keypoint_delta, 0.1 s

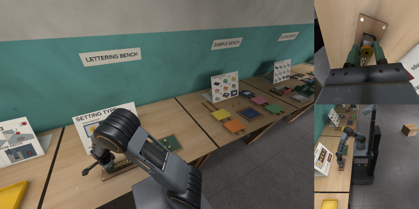R -296 717 229, -5 100 -8, -77 1 64, 37. Base. Camera 792, 0 66 75, 100 0 0

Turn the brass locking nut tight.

R494502492516501522509500512 B500500500
